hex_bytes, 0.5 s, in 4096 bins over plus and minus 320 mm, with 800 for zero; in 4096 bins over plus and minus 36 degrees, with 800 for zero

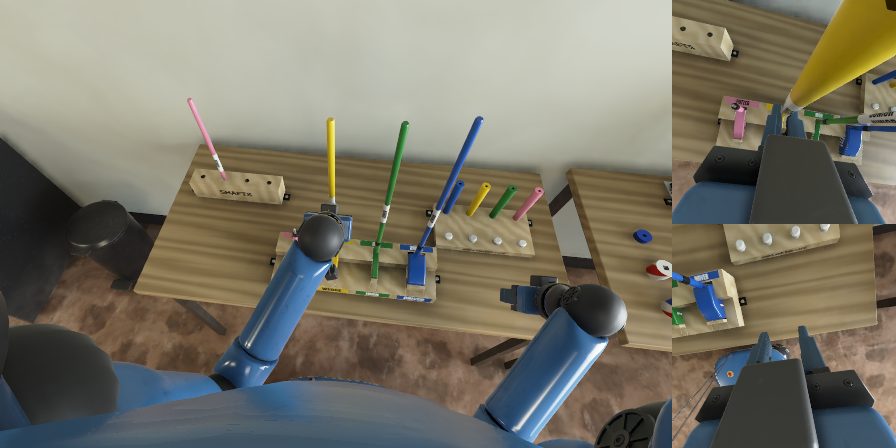R 387 684 237, 4 91 40, 99 0 -11, 41. L -9 647 407, 7 77 64, 99 0 -11, 11. Base. Camera 872, 0 85 52, 100 0 0

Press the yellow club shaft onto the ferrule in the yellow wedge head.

80080080080080080091B81382B842800800800FFF800800800
